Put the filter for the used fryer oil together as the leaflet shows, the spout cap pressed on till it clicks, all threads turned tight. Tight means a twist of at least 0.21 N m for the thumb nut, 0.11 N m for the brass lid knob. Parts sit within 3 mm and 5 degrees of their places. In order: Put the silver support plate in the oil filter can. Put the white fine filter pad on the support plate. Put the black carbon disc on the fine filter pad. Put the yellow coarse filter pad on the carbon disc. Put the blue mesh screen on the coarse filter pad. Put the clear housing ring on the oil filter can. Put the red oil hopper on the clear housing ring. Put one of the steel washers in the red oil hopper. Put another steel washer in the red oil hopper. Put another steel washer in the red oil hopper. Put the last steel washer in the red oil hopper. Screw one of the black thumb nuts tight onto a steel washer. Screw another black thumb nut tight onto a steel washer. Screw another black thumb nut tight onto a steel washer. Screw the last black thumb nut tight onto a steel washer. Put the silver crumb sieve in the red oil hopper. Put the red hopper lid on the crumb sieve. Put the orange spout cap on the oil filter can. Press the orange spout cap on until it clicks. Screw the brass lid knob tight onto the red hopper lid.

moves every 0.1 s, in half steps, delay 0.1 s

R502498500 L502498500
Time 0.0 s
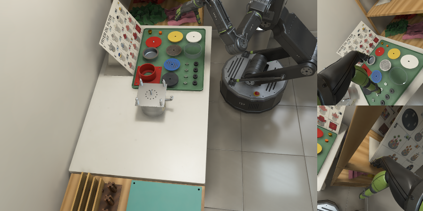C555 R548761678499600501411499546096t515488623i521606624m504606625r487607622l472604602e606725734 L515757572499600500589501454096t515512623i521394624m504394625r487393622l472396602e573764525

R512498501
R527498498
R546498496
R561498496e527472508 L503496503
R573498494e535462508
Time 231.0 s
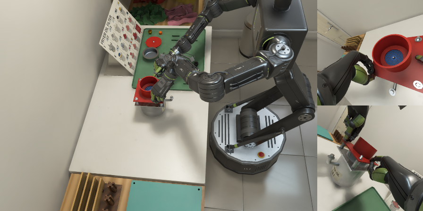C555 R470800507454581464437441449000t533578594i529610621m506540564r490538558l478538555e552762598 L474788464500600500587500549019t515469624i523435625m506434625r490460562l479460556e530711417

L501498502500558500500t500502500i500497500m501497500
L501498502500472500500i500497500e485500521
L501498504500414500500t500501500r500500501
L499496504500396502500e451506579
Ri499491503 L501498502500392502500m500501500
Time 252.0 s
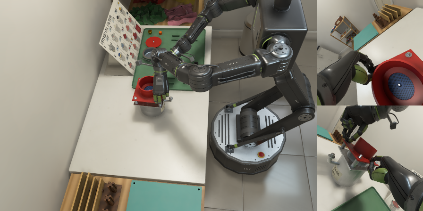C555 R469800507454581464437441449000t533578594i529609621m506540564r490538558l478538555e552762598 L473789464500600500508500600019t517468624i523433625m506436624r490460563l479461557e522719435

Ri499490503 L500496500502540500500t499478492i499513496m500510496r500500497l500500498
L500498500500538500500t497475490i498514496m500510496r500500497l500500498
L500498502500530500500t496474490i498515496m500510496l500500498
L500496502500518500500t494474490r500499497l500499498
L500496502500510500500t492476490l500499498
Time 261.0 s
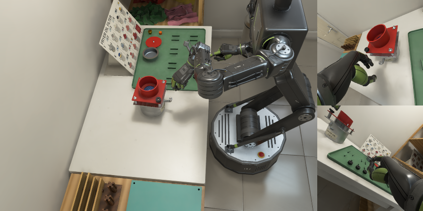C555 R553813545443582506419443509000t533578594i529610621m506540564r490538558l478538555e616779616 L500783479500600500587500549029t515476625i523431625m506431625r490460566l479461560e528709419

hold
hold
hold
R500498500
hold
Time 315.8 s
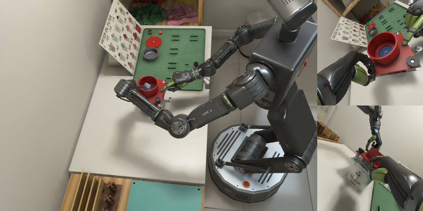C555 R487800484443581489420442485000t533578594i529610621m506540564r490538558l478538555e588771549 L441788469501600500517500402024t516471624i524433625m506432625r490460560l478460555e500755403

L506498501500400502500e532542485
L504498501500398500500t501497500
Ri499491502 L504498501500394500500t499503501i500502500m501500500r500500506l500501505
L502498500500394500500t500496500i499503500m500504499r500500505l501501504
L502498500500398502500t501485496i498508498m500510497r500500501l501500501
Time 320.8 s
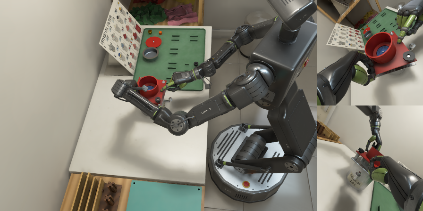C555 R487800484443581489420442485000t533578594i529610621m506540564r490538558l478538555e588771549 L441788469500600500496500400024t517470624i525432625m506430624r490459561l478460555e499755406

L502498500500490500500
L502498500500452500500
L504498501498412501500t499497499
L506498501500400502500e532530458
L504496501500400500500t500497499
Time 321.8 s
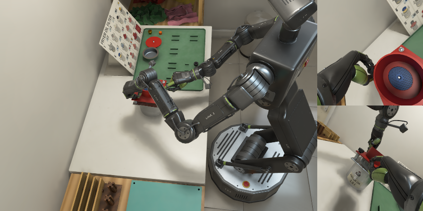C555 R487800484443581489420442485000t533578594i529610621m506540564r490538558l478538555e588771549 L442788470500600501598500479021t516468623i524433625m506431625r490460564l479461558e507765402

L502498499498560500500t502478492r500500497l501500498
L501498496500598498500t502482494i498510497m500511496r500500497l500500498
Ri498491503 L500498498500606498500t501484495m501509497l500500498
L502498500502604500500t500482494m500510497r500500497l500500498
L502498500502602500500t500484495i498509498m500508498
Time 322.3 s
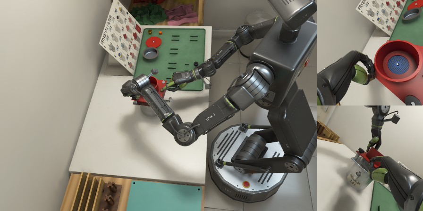C555 R487800484443581489420442485000t533578594i528610622m506540564r490538558l478538555e588771549 L441788469500600499567499426019t517468623i524434625m506433625r490459559l479460554e506761397

L501498502502604499500t500494498i500503499m500503499r499500500
L501498502502596499500t501501500i500499500m500499500r500500501l500500501
Ri500492502 L501498502502530500500t501502500i500497500m500497500
L503498503500448502500t500501500i500497500r500500501e519520472
L506498499498408501500i500499500m500499500e534536461
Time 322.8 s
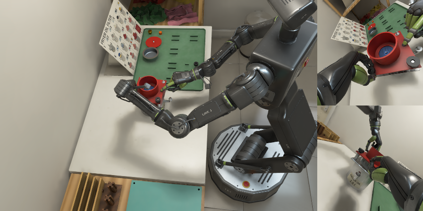C555 R487800484443581489420441485000t533578594i529609621m506540564r490538558l478538555e588771549 L441788469500600500516500401025t517472624i524433625m506431625r491460559l479460554e500755403

L506496499500398502500m500502500e533544483
L504496501500396502500t500502500m500502500r500500502l500500502
L503498503500396500500t498500501i500501500m501500500r500500506l500501505
L501496502500394500500t498498501
Ri499492503 L502496500500396502500i500499500
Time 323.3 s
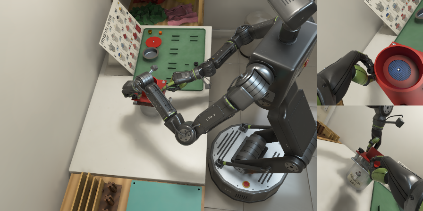C555 R487800484443581489420442485000t533578594i529610621m506540564r490538558l478538555e588771549 L442788470501600500590500456026t516472624i524432625m506430625r490460563l478461558e507765400

L502496499500458502500t500497499i499501500m500503499
L500498498498542500500t501489496i499506499m499508498r500500498l501499498
Ri499491503 L501498496498592500500t502484494i499510498m499511497r500500497
L502498499502606500500t501482493i499510497l501499497
L502498500502606500500t501480492i498512496m500511496r500500497l501500497
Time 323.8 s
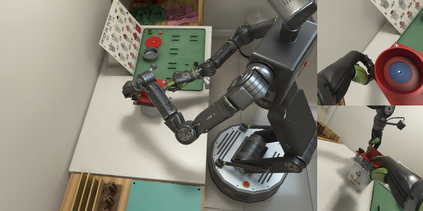C555 R487800484443581489420442485000t533578594i529610621m506540564r490538558l478538555e588771549 L442788469500600499584499446020t516467623i524433625m506432625r490460563l479461557e507765401

L500496502502604500500l500500498e480474506
L500496502502602499500t500490497i499505499m500505498r500500499l500500499
L501496502502602499500t501500500i501499500m500499500r500500502l500500501
L501496502502550500500t500501500i501497500m500497500r500500502
L503496503500466502500l500500502
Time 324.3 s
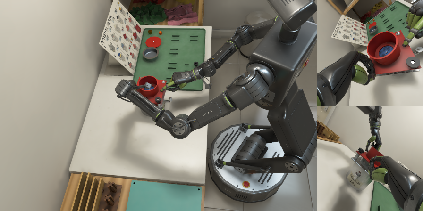C555 R487800484443581489420441485000t533578594i529610621m506540564r490538558l478538555e588771549 L441788469501600500508500400022t517470624i524434625m505432625r490460562l479460556e501757404

L506496499500414502500i500499500l500500501
L506498499500398502500m500501500
Ri499492503 L504498501500396502500e523528491
L501498502500396502500
L501496502500394502500t499501501i500498501m501499501r500500503l500500503
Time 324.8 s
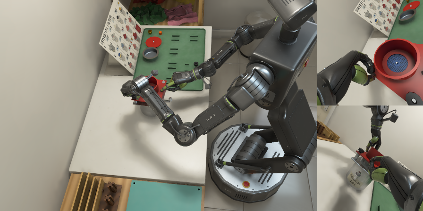C555 R487800484443581489420442485000t533578594i529610622m506540564r490538558l478538555e588771549 L442788469500600500577500436023t516470623i524432625m505430625r490460563l479460557e506762398

Ri499492502 L502496500500394502500t500492498i499503500m501504499r500500502l500500502
Ri499493502 L502496500500440500500t501481494i498509498m500509497r500499499l500500499
Ri499492502 L504498501500526500500t503473489i498515495m500514494r500500497l501500497
L502498499500586500500t504475490i498514496
L502496499500604500500r499500497l501499498
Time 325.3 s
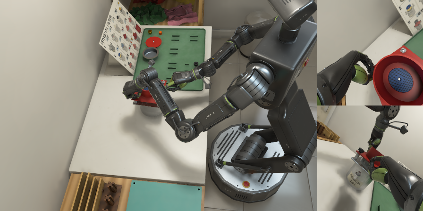C555 R487800484443581489420442485000t533578594i529610621m506540564r490538558l478538555e588771549 L442788469500600500594500466019t515467623i524433625m506433624r491459563l479461557e507766404

L502496500500604500500m500512496l500500498
L501496502502604499500r500500497l500500498
L501496502502604499500t501486495i499507498m500507498r500500499l500500499
L501496502502604500500t500498500i500501500m500501500r500500501l500500501
L503496505502586500500t500502500i500498500m500498500
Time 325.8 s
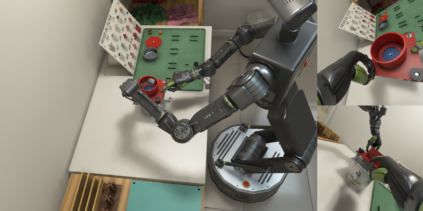C555 R487800484443581489420442485000t533578594i528610621m506540564r490538558l478538555e588771549 L441788469500600499526499403020t515467623i524433625m506433625r490460560l479460554e503758399

L505496503502546500500i500498500
L506496501t500499499
Ri500493503 Li500501500m500501500
L502496500500500500500t500497499m500502500
hold
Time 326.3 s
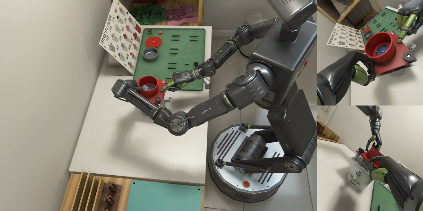C555 R487800484443581489420442485000t533578594i529610621m506540564r490538558l478538555e588771549 L441788469500600500496500400024t515471624i524432625m506431625r490460561l478460556e499754406

Lt500497499
L502498500500480502500t500496499
Ri499493502 L504498499498440501500t500495499m500501499
L504498499498412500500
L506498501500402500500t501495499m500502499e535542473
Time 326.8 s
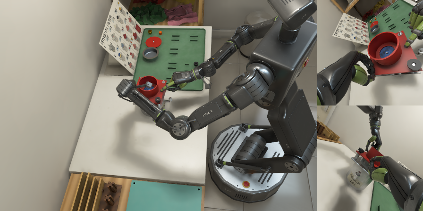C555 R487800484443581489420441485000t533578594i529610622m506540564r490538558l478538555e588771549 L441788469500600499525499403023t514470623i524433625m506432624r490460561l478460556e501756402

Ri499493502 L506498501500400502500t502496499e531548499
L503498503500394500500m500503499
Ri500492502 L503498503500394500500t502496500i499502500m500502500r500500504l501501504
L504498501498394501500t502486496i499508498m500507498r500500502l501500502
L502498500498418501500t503476491i498513496m499512496r500499499l500499499
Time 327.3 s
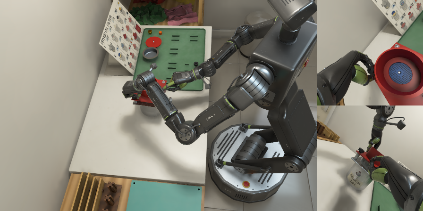C555 R487800484443581489420442485000t533578594i529610621m506540564r490538558l478538555e588771549 L442788470500600501593500464022t514469623i524432625m506431625r490460563l479461558e507766401

Ri499492503 L502498500500498500500t503476490i498514495m499513495r500500497l501500497
L502498499500572500500t503475490i498514496m500513495r500500497l501500498
L501498496500602500500r500500497l501499498
L500498498500604500500t502476491m500512496l500500498
L502498500500604498500t501477491r500499497l500500498
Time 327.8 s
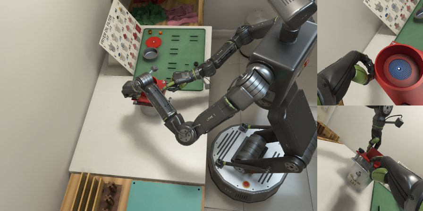C555 R487800484443581489420442485000t533578594i528610621m506540564r490538558l478538555e588771549 L442788469500600500578500438019t515467623i524433625m506433624r490459560l479460554e507765400

L501498502502604499500t501483494i498509497m500508497l500500499
L501498502502604499500t500495498i500502499m501502499r500500501l500500501
L501498502502586500500t500501500i500498500m501499500
L503498503501512502500t500502500i500498500m500498500
L506498501500434502500i500498500m500498500e527526465
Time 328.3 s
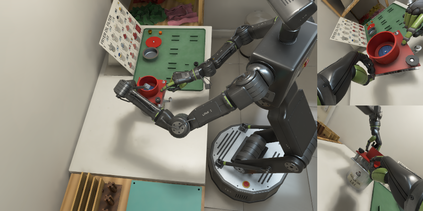C555 R487800484443581489420442485000t533578594i529610621m506540564r490538558l478538555e588771549 L441788469500600500507500400023t515470624i524433625m506432624r490459560l478460554e500756404

L506498499500402502500i500501500
L504496501500398502500t501498499m500501500
L504496501500398500500t501499500
L503498503500394500500
L502498500500394502500
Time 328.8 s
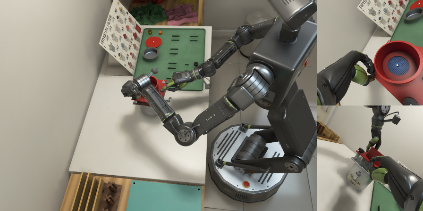C555 R487800484443581489420442485000t533578594i529610621m506540564r490538558l478538555e588771549 L442788469501600500582500443024t515470623i524432625m506430625r490459560l478460554e506763398

L502496499500402502500m500503499
L502494499500438502500
hold
L502496499498496500500m500503499
hold
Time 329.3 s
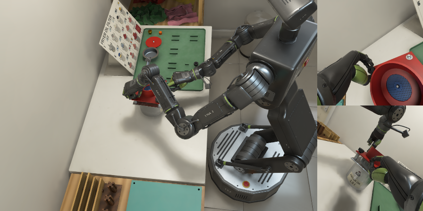C555 R487800484443581489420442485000t533578594i529610621m506540564r490538558l478538555e588771549 L442788470500600501600500497024t516470624i524432625m506431624r490459560l478460554e507767408

hold
Li499503500
Lt500499499
L500498500
L498498501t500498500m500501500r500501506l500501505
L498498501500500500500t501487497i499507498m500505499r500500504l501501503
L500498500t502476492i498511497m500510497r500499500l501500500
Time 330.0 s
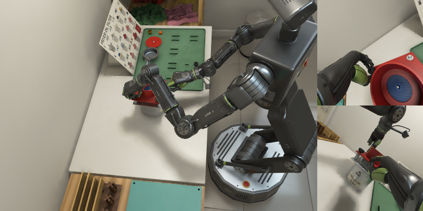C555 R487800484443581489420442485000t533578594i529610621m506540564r490538558l478538555e588771549 L441788470500600500600500497023t515471623i524433625m506432624r490460561l478460555e506767409

Ri499491503 Lt503472489i498512496m499511496r500500497
L500498500500504500500i498513496m499511496r500500497
L500498500500514500500r499500497l500500498
L502498499500526500500l500500498
L502498499500536500500i498513496r500499497l500499498
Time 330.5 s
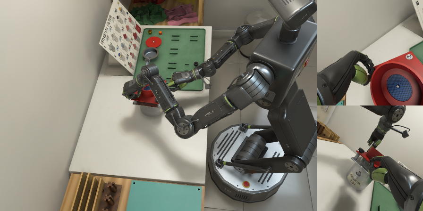C555 R487800484443581489420442485000t533578594i529610621m506540564r490538558l478538555e588771549 L441788470500600500600500493019t515468623i524434625m505434624r490459560l479460555e506767408

L502498499502540500500t502477492i498512497m500509497r500499497l500499498
L502498500502540500500t501476491i498513496l500499498
Ri500491503 L502498500500536500500t500476491r500499498l500499498
L502498500500528500500t499476491
L501498502500518500500t499475490i498515496m501510496r500499499l500499499
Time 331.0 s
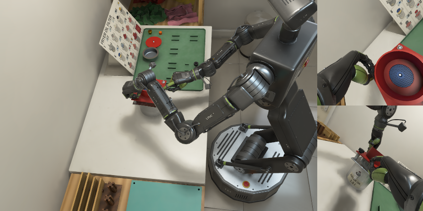C555 R487800484443581489420442485000t533578594i528610621m506540564r490538558l478538555e588771549 L441788469500600500591500460019t518468623i523433625m505435624r490458557l478459552e507765401

L502498500500510500500
hold
Lt498475490i499514495m500509496
hold
L501498502500502500500t497477491i498513496m500509497
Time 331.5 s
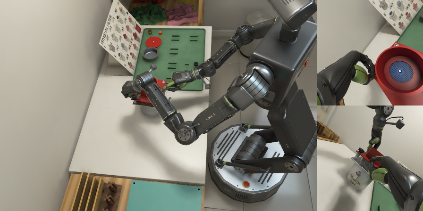C555 R487800484443581489420442485000t533578594i529610621m506540564r490538558l478538555e588771549 L441788469500600500587500452019t518468623i524434625m506435624r490457556l478458551e506764400

Ri499490503 L501498502500514500500
L502498500502528500500
L502498500502538500500t498476490
L502498500500542500500
L502498500500542500500
